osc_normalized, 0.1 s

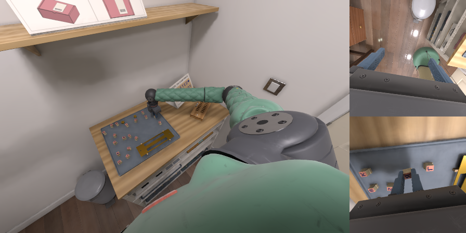R 706 -320 52, 0 0 -100, -100 -9 0, 18. L 523 507 284, 0 0 -100, 0 -100 0, 110. Base. Head -38 49. Camera 122 -46 782, 50 -41 -76, -62 -78 1

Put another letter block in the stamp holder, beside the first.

[-0.016, -0.063, 0.065, 0.004, -0.005, 0.007, 0.84, 0.000, 0.000, 0.000, 0.000, 0.000, 0.000, -1.00, 0.000, 0.000, 0.000, 0.000, 0.000]
